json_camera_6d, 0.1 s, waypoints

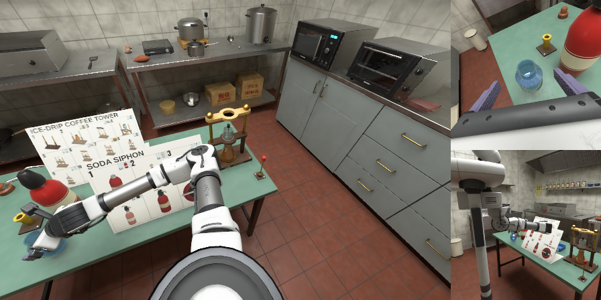R -574 269 535, -82 42 39, -5 -72 69, 110. Base. Head -7 46. Camera 1474, 0 -70 -72
{"arm": {"position": [-0.574, 0.269, 0.535], "rotation": [-0.570, -0.549, -0.611, -0.046, -0.721, 0.691], "gripper": 0.110}, "base": [0.000, 0.000, 0.000], "head": [-0.122, 0.799]}

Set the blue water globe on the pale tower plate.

{"arm": {"position": [-0.581, 0.278, 0.546], "rotation": [-0.570, -0.551, -0.610, -0.044, -0.720, 0.692], "gripper": 0.110}, "base": [-0.001, -0.001, 0.000], "head": [-0.124, 0.798]}
